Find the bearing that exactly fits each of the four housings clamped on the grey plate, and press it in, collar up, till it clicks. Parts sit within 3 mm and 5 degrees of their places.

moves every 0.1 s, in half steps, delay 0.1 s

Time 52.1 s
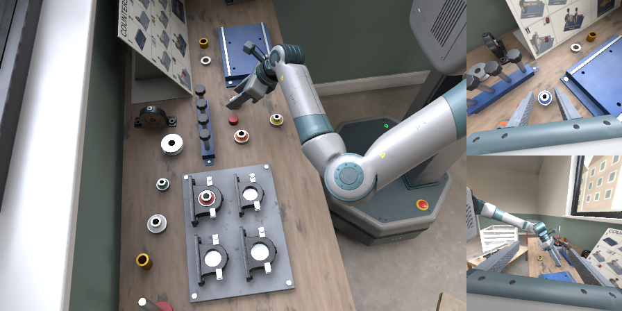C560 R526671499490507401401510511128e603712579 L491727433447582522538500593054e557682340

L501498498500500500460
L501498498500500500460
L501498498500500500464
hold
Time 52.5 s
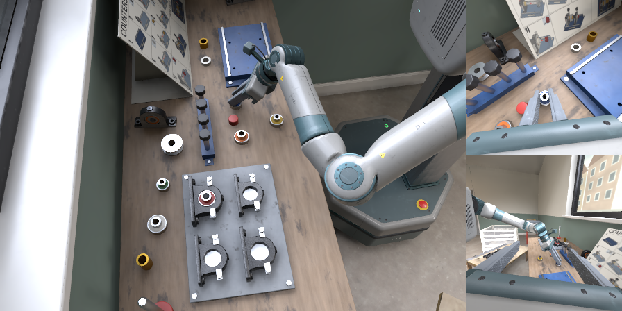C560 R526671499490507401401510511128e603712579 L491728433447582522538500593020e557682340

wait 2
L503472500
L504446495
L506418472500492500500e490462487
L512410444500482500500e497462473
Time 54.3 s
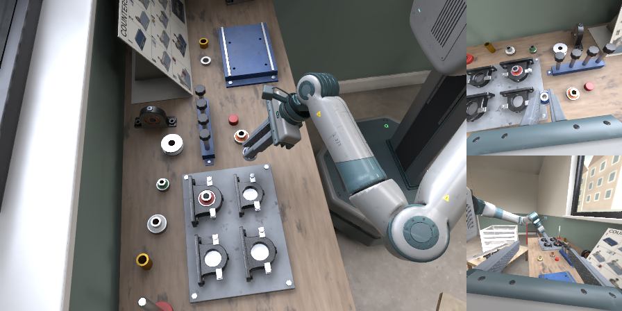C560 R526670499490507401401510511128e603712579 L501712374444582493488500599020e579672305

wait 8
L503498500
hold
hold
hold
L503498500
hold
hold
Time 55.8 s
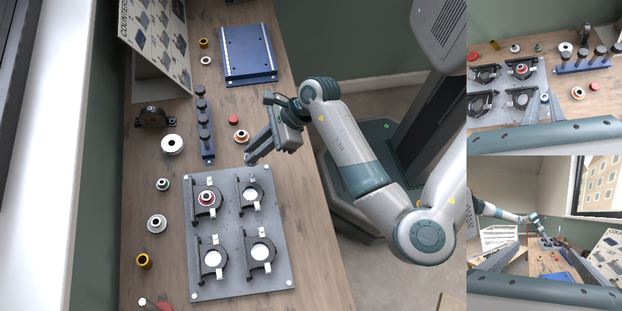C560 R526670499490507401401510511128e603712579 L501712373444582493487500599020e580672305

L501498476
L499500452
L499502427
L498504422
L499506427
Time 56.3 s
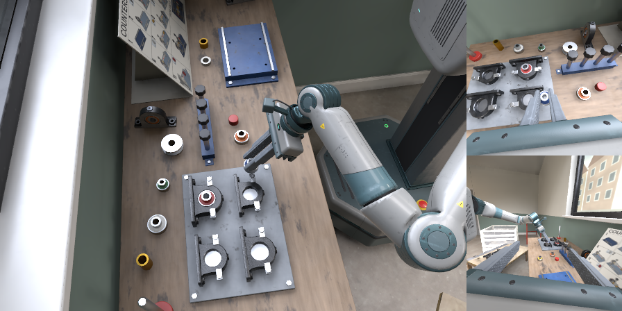C560 R526670499490507401401510511128e603712579 L501713363444582493487500599020e587670299

L500510440
L501514456499498502500
L501518468
L501520481
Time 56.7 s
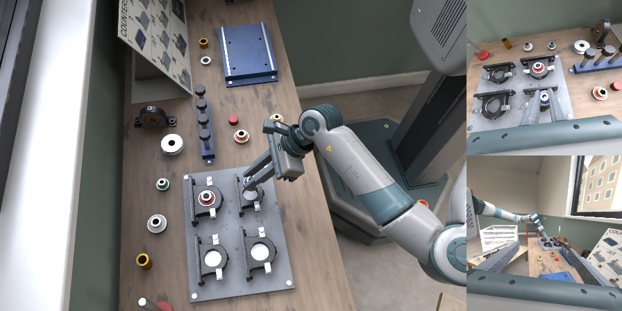C560 R526670499490507401401510511128e603712579 L500715355443582492487500599020e593669295

L502520491
L501516498
L500514500
L502514501
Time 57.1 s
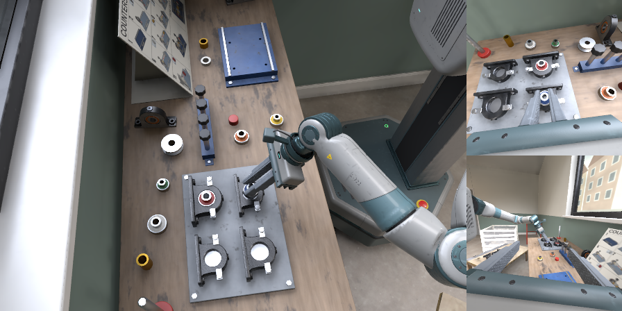C560 R526670499490507401401510511128e603712579 L500718353443582492486500599020e594671295

L503514500
L503510500
hold
hold
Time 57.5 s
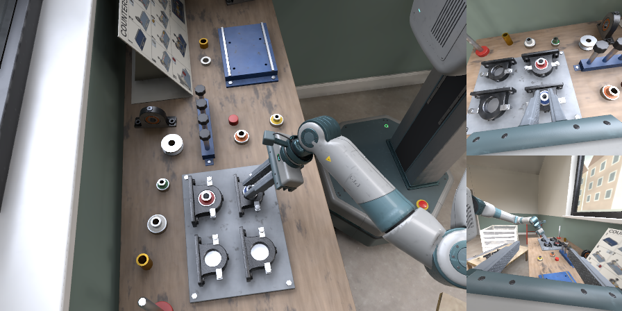C560 R526670499490507401401510511128e603712579 L500721353443582492486500599020e595672295

hold
L502504501
L502512501
L503522500
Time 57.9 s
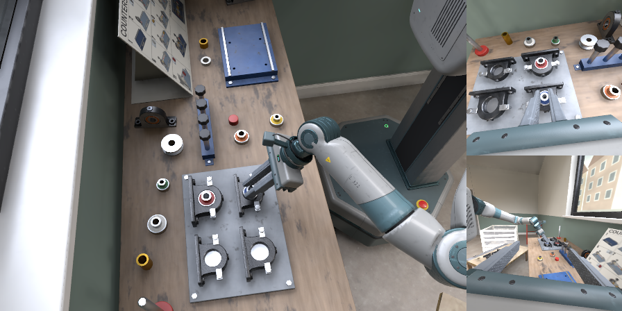C560 R526670499490507401401510511128e603712579 L500722353443582492486500599020e595672295

L503528500
L503532500
L503544500
L503550500
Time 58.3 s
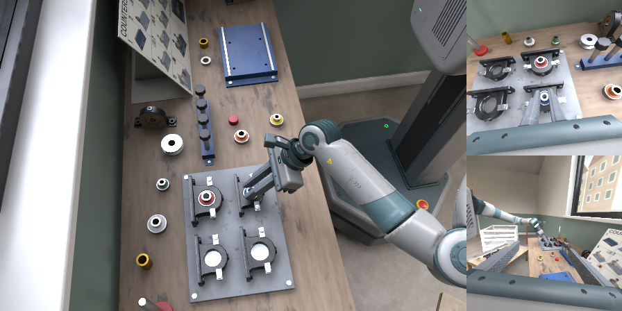C560 R527670499490507401401510510128e603712579 L500724353441581492486500599021e596673295

L503552500
L503554500
L503552500
L503538500
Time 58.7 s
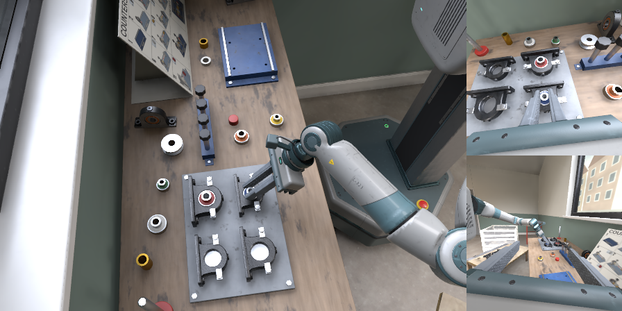C560 R527670499490507401401510510128e603712579 L500724353440580491486500599020e596674295

L503524500
L503510500
L504498501
L504494501
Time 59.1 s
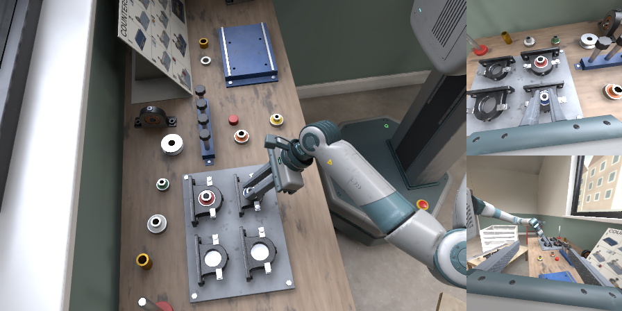C560 R526671499490507401401510511128e603712579 L500724353442581492486500599020e595673295

hold
hold
hold
hold
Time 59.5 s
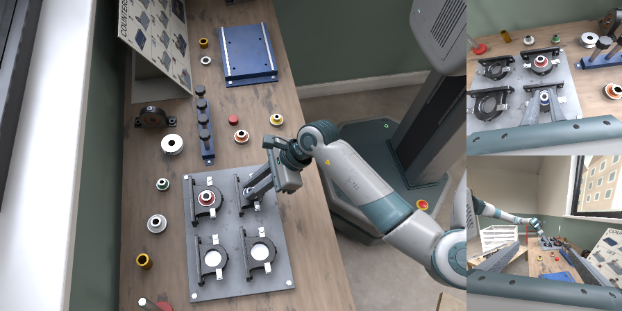C560 R526670499490507401401510511128e603712579 L500724353443582492486500599020e595673295

L502496501500500500511
hold
L503500500
hold
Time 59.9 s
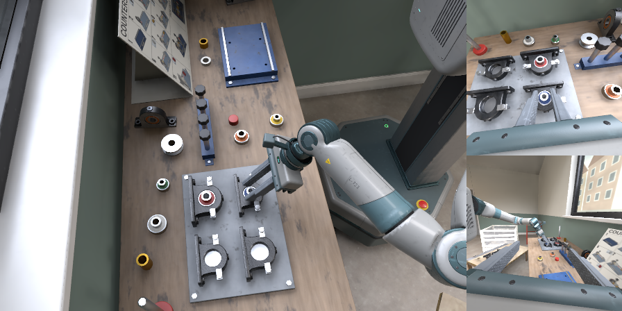C560 R526670499490507401401510511128e603712579 L500723353443582492486500599031e595673295

hold
hold
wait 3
L503474500
L502450507500502500500
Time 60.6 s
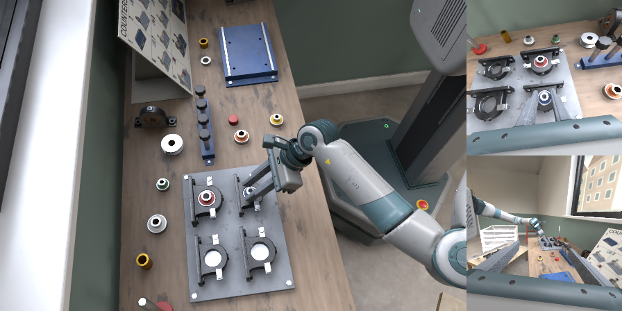C560 R526670499490507401401510511128e603712579 L500723353443582492486500599031e595673295

L499434539500510500500
L494438578500516500523e449492529
L491458613500522500500
L491480630500524500500
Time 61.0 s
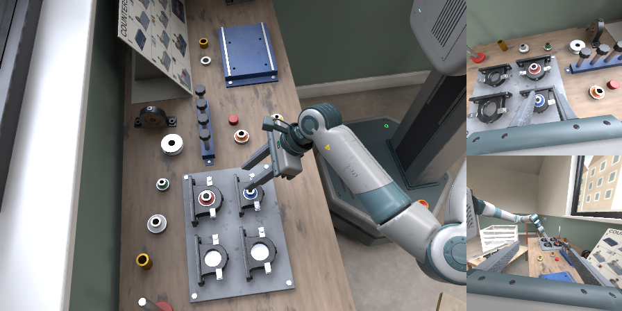C560 R526670499490507401401510511128e603712579 L499713364443582497494500600054e588670299

L490500634500524500500
L492512636500524500500
L491528630500524500500
L492540618500524500500
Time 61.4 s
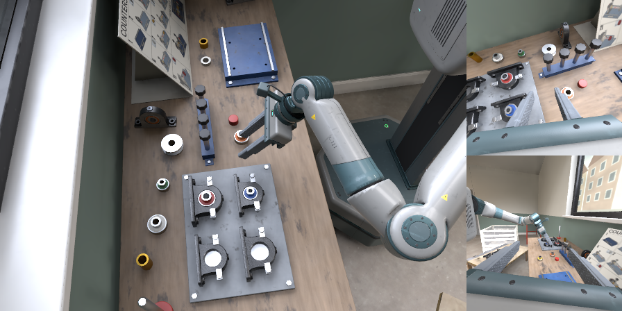C560 R526670499490507401401510511128e603712579 L497714388443582505509501600054e574674311

L495548591500520500500
L499544562502514501500
L502528531502508501500
L503512512
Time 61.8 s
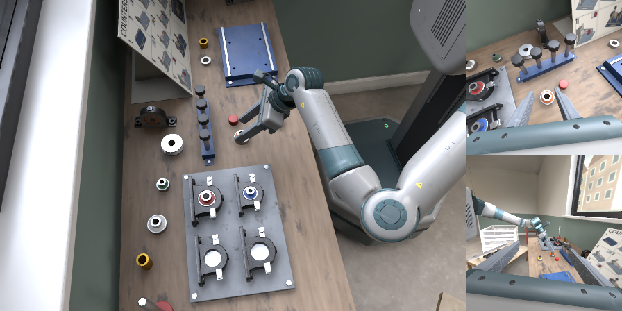C560 R526671499490507401401510511128e603712579 L496722401444582510519501598054e570679318

hold
L501500498
hold
hold
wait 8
